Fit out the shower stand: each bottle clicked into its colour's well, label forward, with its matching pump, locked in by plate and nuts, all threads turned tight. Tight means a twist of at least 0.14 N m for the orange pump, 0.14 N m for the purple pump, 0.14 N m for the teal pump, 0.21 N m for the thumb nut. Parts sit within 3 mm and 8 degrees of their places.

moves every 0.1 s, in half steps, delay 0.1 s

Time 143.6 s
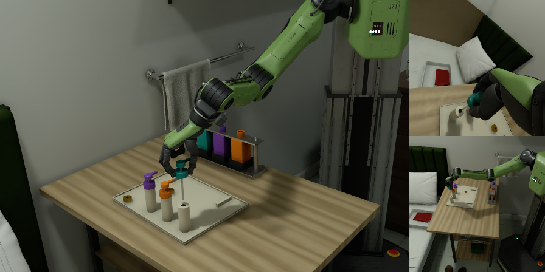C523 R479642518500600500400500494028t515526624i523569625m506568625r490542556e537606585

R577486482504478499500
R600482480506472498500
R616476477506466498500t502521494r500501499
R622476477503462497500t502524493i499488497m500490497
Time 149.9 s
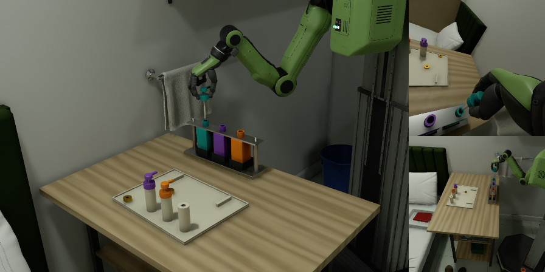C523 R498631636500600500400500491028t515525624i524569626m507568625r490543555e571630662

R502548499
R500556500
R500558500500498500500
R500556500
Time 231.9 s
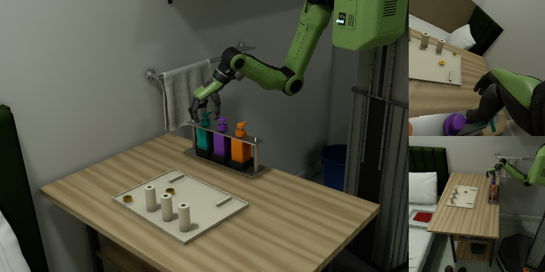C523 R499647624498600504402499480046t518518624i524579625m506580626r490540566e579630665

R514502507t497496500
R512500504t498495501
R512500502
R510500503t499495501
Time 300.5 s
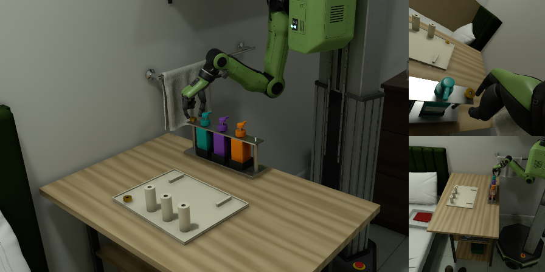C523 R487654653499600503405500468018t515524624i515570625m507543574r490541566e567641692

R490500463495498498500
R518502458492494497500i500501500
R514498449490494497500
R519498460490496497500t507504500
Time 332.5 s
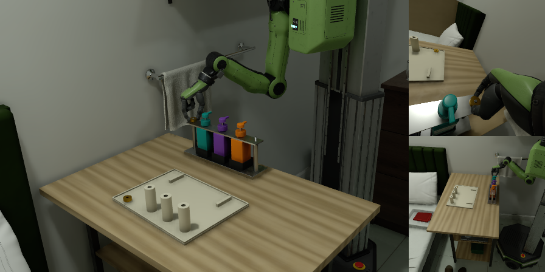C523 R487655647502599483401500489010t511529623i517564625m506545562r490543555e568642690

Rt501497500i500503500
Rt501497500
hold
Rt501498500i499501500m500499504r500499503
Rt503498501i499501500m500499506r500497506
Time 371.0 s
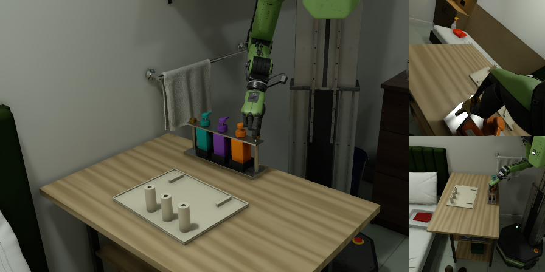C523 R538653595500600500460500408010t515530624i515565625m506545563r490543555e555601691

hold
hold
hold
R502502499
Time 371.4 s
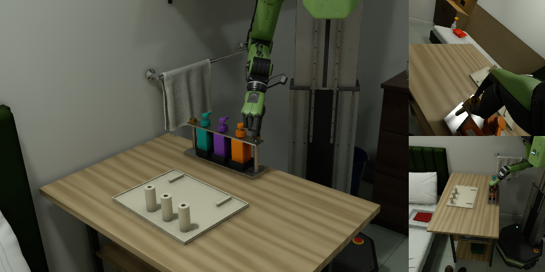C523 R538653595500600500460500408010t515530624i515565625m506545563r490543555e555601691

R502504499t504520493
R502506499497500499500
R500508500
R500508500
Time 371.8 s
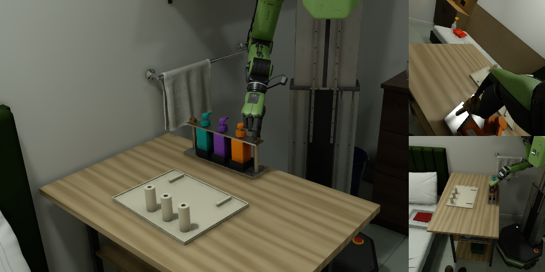C523 R538654595500600500461500408010t515530624i515565625m506545563r490543555e555601691

hold
R501504497
hold
hold
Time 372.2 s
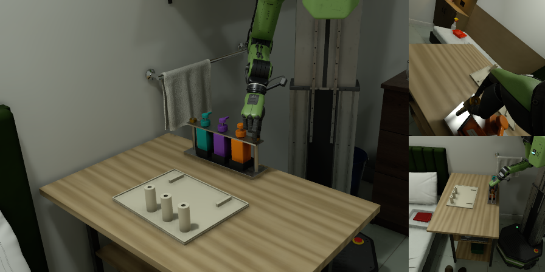C523 R538654595500600499460499408010t515530624i515565625m507545563r490543555e555601691

Rt502515496i502485496
Rt501505499i501495499
Rt500499500i500501500
Rt500498500i500502500
Rt500498500i500503500
hold
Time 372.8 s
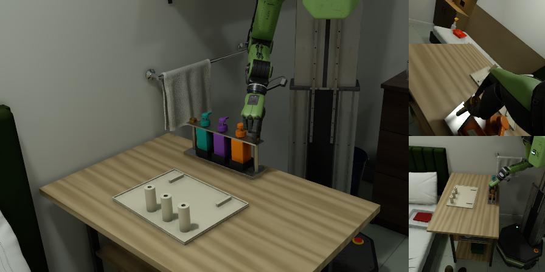C523 R538655595500600499460499408014t514527624i515567625m507545563r490543555e555601691

Ri500501500
Rt501499500i500499500
Ri500499500
hold
Rt500499500i500501500m500499505r500498504
Rt500499500m500499506r500497506
Rm500500506r500497507
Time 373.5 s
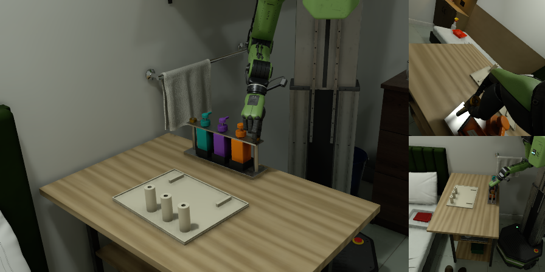C523 R538655595500600499460499408016t515525624i515568625m507544565r490542557e555601691

Ri500501500m500500502r500499506
R499500503m500500502r500500504
Rm500500502r500501503
hold
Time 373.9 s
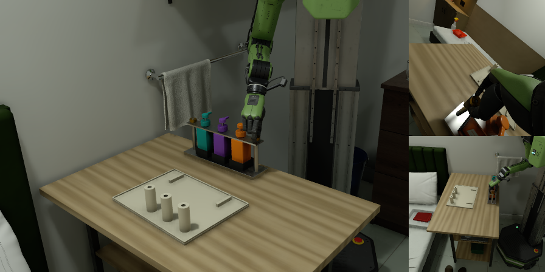C523 R538655595500600499460499408017t515525624i515569625m507544570r490540565e555601691

Rm500500502r500500501
Rm500500502
R494498502501500502500m500500502
R481494506501500504500m500500502
R475492501501502504500m500500502
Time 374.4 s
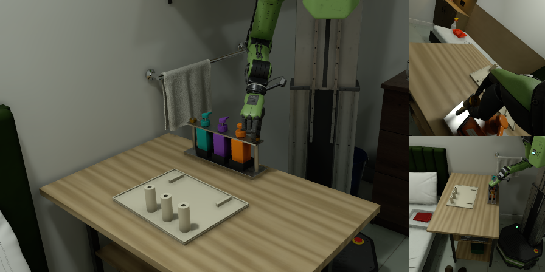C523 R537655595500600500461499408017t515525624i515570625m507543572r490540566e554600691

R478496487501502504500
R494498481
R514500488499498498500
R531500486499498496500
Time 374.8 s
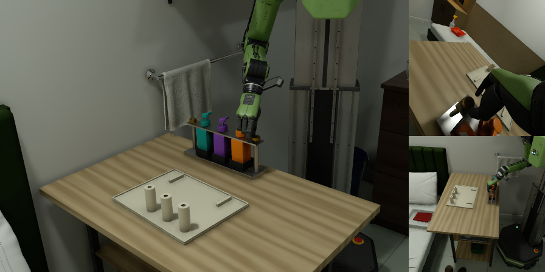C523 R534654594498600501460500408019t513523624i515570625m507543574r490540566e551601690

R538500470498498494500
R538498483498496494500t505504500
R538498526499496496500t506508500
R516500550
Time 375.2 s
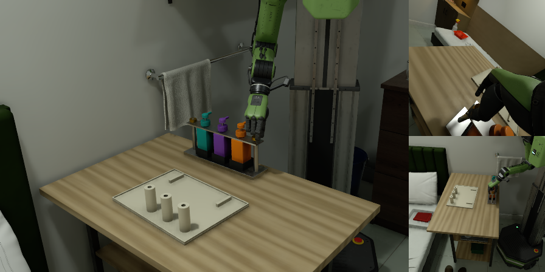C523 R542654591501600499462500407019t515522624i515570625m507543574r490540566e559604686

R478500532501502502500t500501500
R460500512500504504500
R460504514501504504500t498499500
R470502506t499499500i499495500
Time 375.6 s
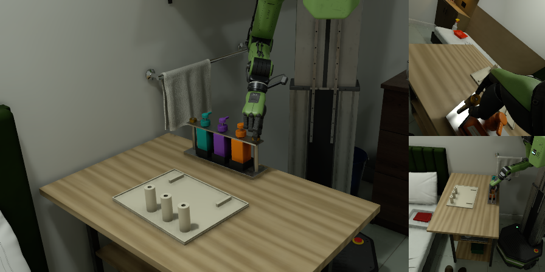C523 R538654597500600499461499408018t516525624i515573626m507543574r490540566e555600693

R475500480501502504500i499494500
R488498466i500497500
R509500475502500499500i501500500
R527500481500498496500i500501500
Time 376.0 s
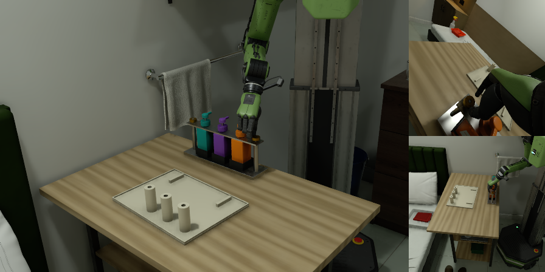C523 R535654594498600500460499408018t514523625i515568626m507543574r490540566e551600690

R535500469498498494500i500501500
R538498483498496494500t505505500
R538498526t505508499
R516502550t503507499
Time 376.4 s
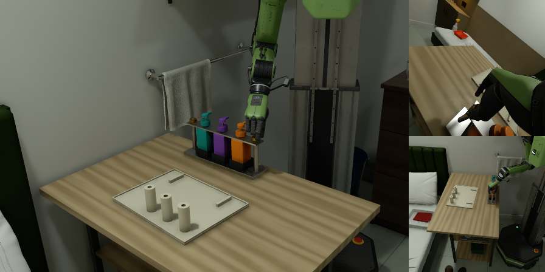C523 R542654591501600500462500407019t515522625i515569626m507543574r490540566e559604686

R479502534499502503500t500501500
R460500512500504504500t499499500
R460502514
R467502504503504503500i499495499
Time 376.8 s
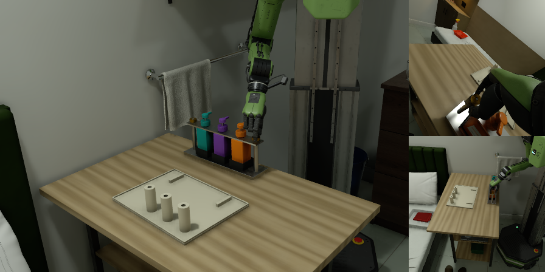C523 R538654597500600499461499408019t516525624i515574626m507543574r490540566e555600693

R475500480501502504500i500494499
R490498465i500497499
R512498476500500500500i500499500
R527500481500498496500i500501500
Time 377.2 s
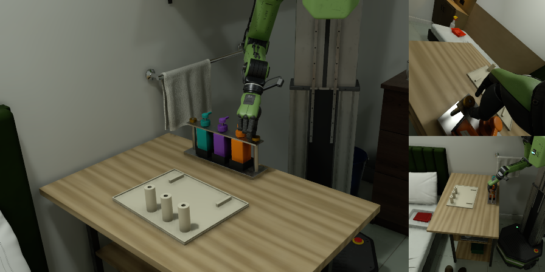C523 R535654594498600500460500408018t514523624i515568625m507543574r490540566e551601690

R534500467498498494500
R538498483498498494500t505505500
R539498527499496496500t505508500
R516502552499498498500
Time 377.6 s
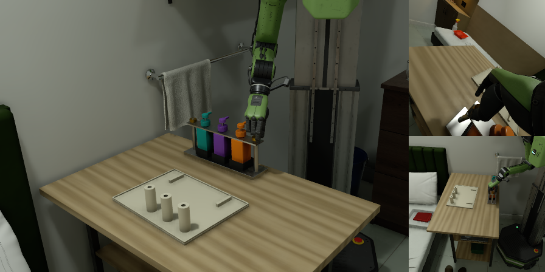C523 R542654591501600500462500408019t515523625i515569625m507543574r490540566e559604686

R478500532499502503500t500501500
R457500511500504504500t499499500
R460502512
R470502506503502503500i499495500
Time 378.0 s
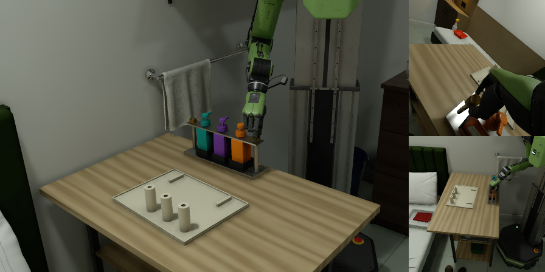C523 R538654597500600499461499408019t516525625i515573626m507543574r490540566e555600693

R475500480501502504500
R488498466501502502500i500497500
R510500477500500500500i500500499
R527500481500498496500
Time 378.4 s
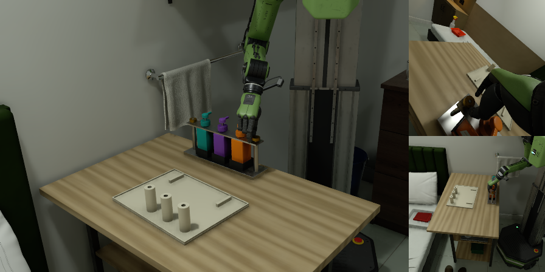C523 R535654594498600501460500408018t514523625i515569626m507543574r490540566e551601690

R535500469498498494500i500501500
R538498483498496494500t505504500
R539498527499496496500t505508499
R517502549t503506499
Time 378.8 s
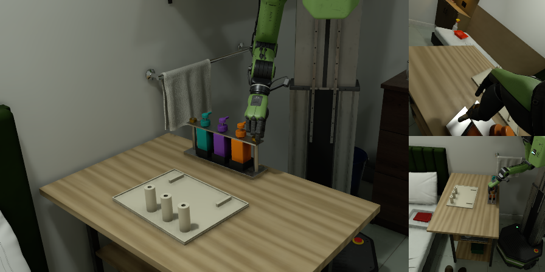C523 R542654591501600500462500407019t515522625i515570625m507543574r490540566e559604686

R478500532499502503500t500501500
R458500513500504504500
R460502514t499499500
R470502506503504503500i499495499
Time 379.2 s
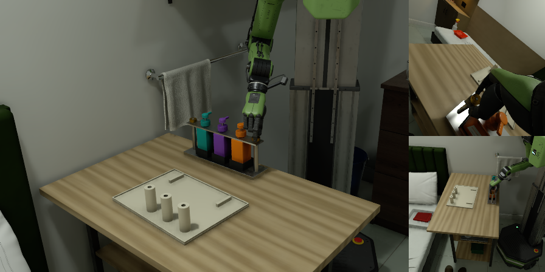C523 R538654597500600499461499408019t516525624i515574626m507543574r490540566e555600693

R475500480i500494499
R488498466
R509498475i500499500
R527500481499498496500i500501500
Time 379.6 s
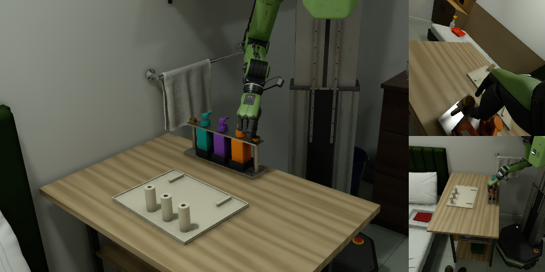C523 R535654594498600501460500408018t514523624i515568625m507543574r490540566e551601690

R535500469498496494500
R538498483t504505500
R538498526499496496500t505508500
R518502551499498498500
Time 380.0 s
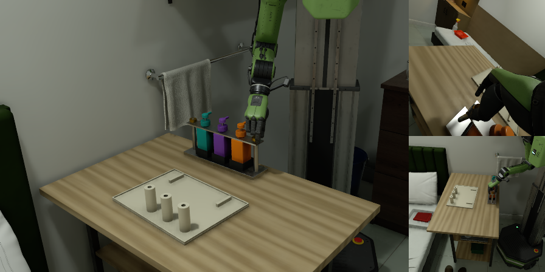C523 R542654591501600500462500407019t515522625i515569625m507543574r490540566e559604686

R479500534499502503500t500501500
R458500513500504504500t499499500
R460502512
R474502510503502501500i499494500
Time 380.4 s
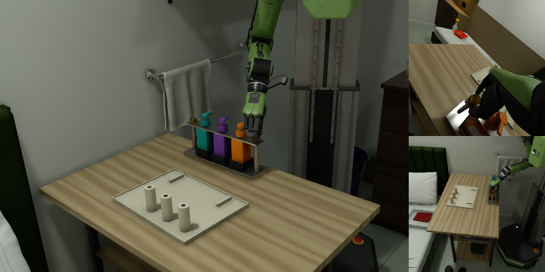C523 R538654597500600499461499408019t516525625i515574626m507543574r490540566e555600693

R487500494501502502500
R499498481i500495500
R510500481500500500500i500499499
R513500488
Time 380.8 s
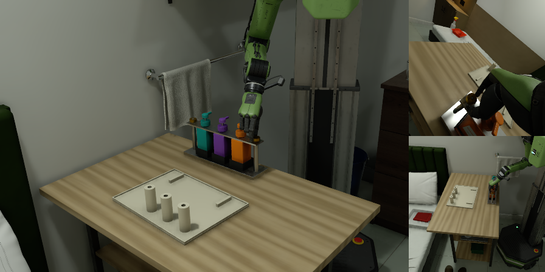C523 R536654596499600500461499408016t515525625i515568626m507543574r490540566e552599692

R507500495i500502500
R502500499500500500500
hold
hold
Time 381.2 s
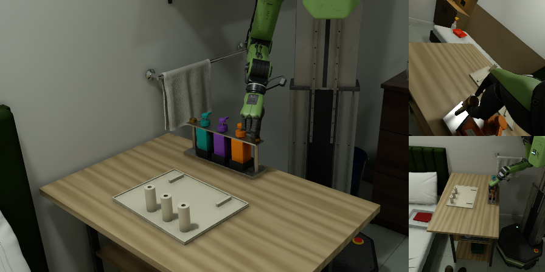C523 R537654595499600500461500408017t515524625i515569626m507544574r490540566e554601691

hold
hold
R490498506
R480498508501502502500
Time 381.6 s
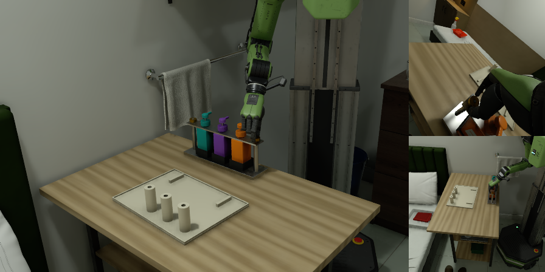C523 R537654595499600500461500408017t515524625i515570626m507544574r490540566e554601691

R479500496501502502500
R486500482
R506500483
R523500488499498498500
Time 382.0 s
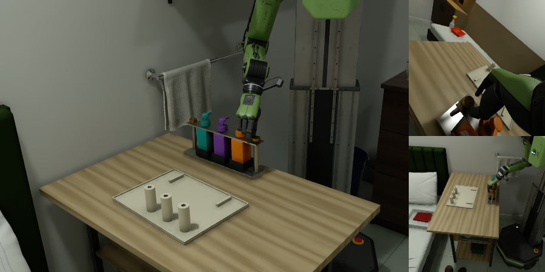C523 R534654594498600500460500409019t515523625i515570626m507544574r490540566e551601690

R534500478499496496500
R538498470499496496500
R539498501498498494500t506506499
R530500544499498496500t504509499
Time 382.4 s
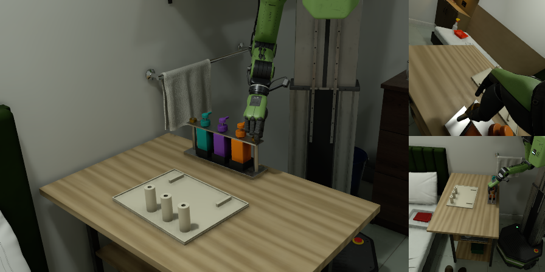C523 R541654590501600500462500408021t514520625i515570626m507544574r490540566e558604686

R500502548500500500500t501503500
R466500522500502504500t499500500
R458500508501504504500
R463502510503504503500t499499500i499495499
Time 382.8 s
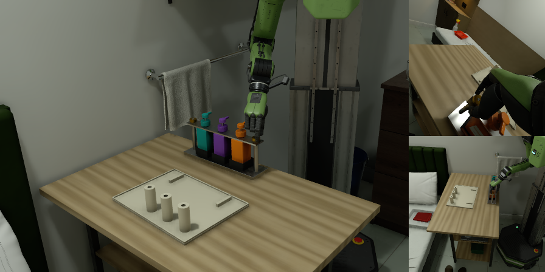C523 R540654597500600499462499408018t516525624i516574626m507544574r490540566e557600693

R472502494
R480500471501502504500i500494499
R498498468501500502500i500499500
R520498479499498498500
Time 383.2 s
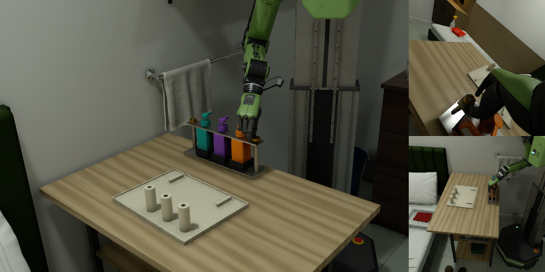C523 R534654595498600500460500408017t515524624i515568625m507543574r490540566e551600691

R532500477499498496500i500501500
R538498470498498494500t504503500
R538498502498498494500t505506500
R532500543499498496500t504508499
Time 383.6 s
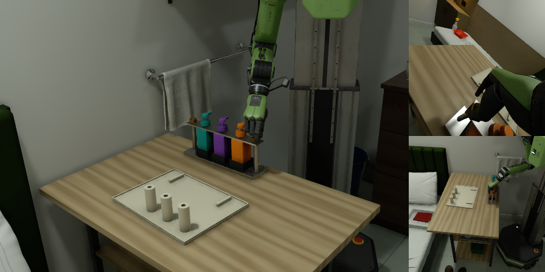C523 R541654590501600500461500408021t514520625i515569625m507543574r490540566e558604686

R499502546500500500500t501503499
R465500520500502504500t499500500
R458500508
R464502512501502504500
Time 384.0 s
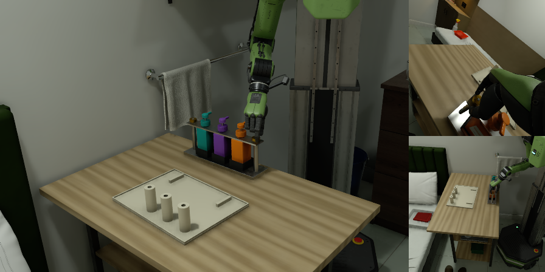C523 R539654597500600499462499408018t515525624i516573626m507543574r490540566e557600693

R472502494503504503500i499495499
R479500470i500495499
R500498468i500499500
R520498481499498498500
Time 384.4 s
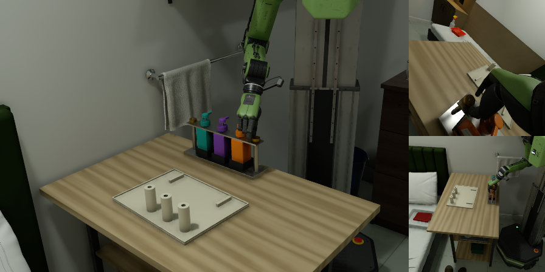C523 R534654594498600500460500408017t514524625i515569625m507543574r490540566e551600691

R532500477499496496500
R536500471498496494500t505503499
R538498502t506506499
R532498543499498496500t505508499
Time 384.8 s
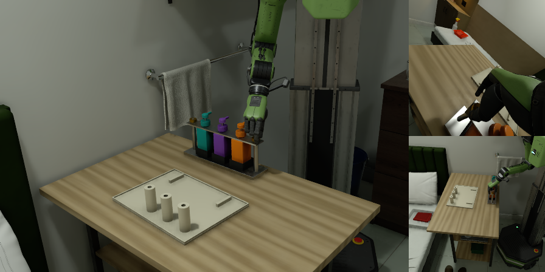C523 R541654590501600500462500408021t514520625i515569625m507543574r490540566e558604686

R499500546500500500500t501503500
R465500520500502504500t499500500
R458500508500504504500
R464504512
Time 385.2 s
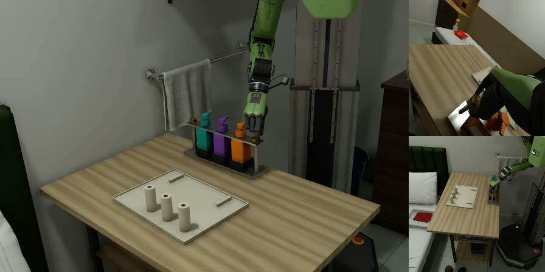C523 R539654597500600499462499408018t516525624i515573626m507543574r490540566e557600693

R472502494501502504500i500495499
R480500471501502504500i500495499
R500498468i500499500
R520500481501498497500
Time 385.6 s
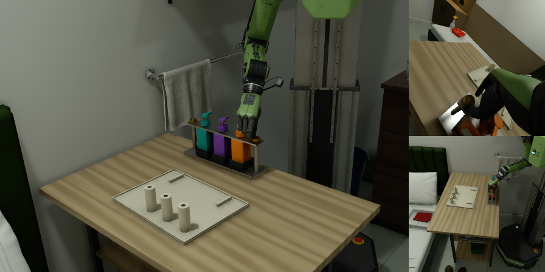C523 R534654594498600500460499408017t515524624i515568625m507543574r490540566e551600691

R533500476499498496500
R538498470498498494500t505503500
R538498502498498494500t507506500
R530500544t505508500
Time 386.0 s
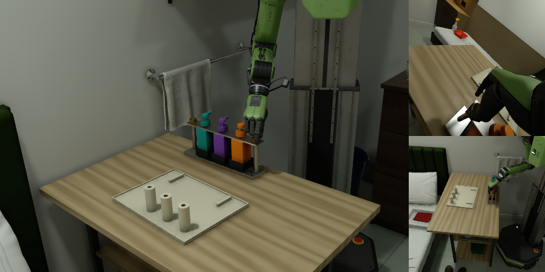C523 R541654590501600499461500408020t514521624i515569625m507543574r490540566e558604686

R499502546500500500500t501503500
R465500520500502504500t499500500
R458500508
R465504514503502503500
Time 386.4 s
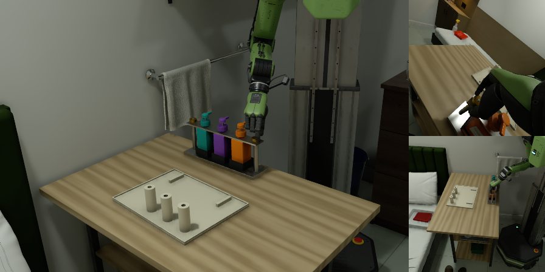C523 R540654596500600499462499408017t516525624i516572626m507543574r490540566e557600693

R470504495503504503500t499499500
R478500472i499495499
R500498468i500498500
R520500481499498498500i500499500
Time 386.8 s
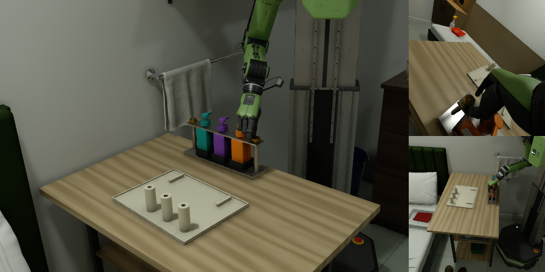C523 R534654594498600500460500408017t515524624i515569625m507543574r490540566e551600691

R532500477499496496500i501501500
R536498471498496494500t506503500i500501500
R538498502t506506500
R532498543499498496500t505509499
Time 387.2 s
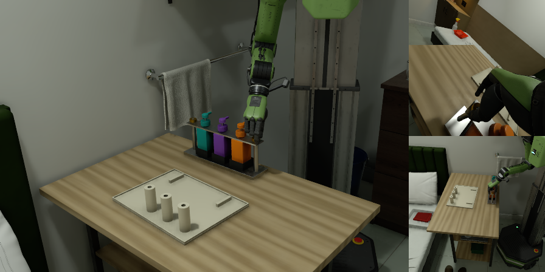C523 R541654590501600499462500408021t514521625i515569625m507543574r490540566e558604686

R500502548500500500500t501503500
R465500520500502504500t499500500
R458500508501504504500
R465504514503504503500i499496499
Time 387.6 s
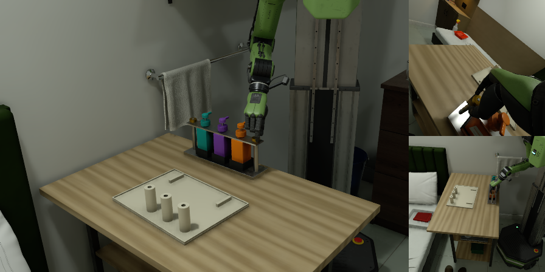C523 R540654597500600499462499408018t516525624i516573626m507543574r490540566e557600693

R480502504
R493500488i500494499
R507498480i500497500
R513500484501496502500i500500501
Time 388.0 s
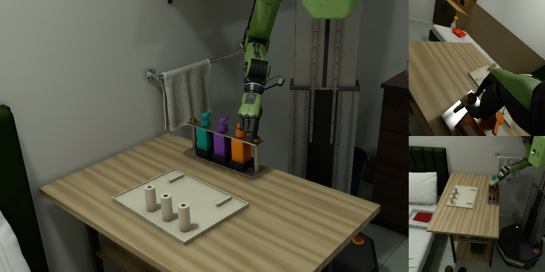C523 R536655597499600500460500408016t515525624i515568625m507543574r490540566e552599693

R514502492503480512500i500501500
R510502498505462524500i500501500
R507502501506454530500
R506502500506454530500
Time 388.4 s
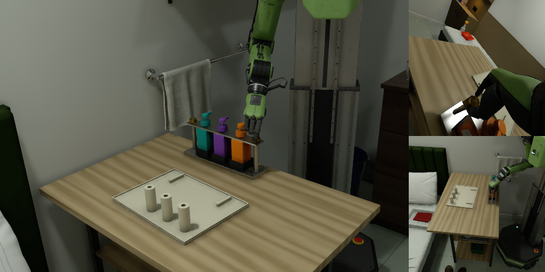C523 R538655595488599501478499403017t515525624i515569625m507543574r490540566e556601691

R506502500506470519500
R502500499503488507500
R500500500
R500500500
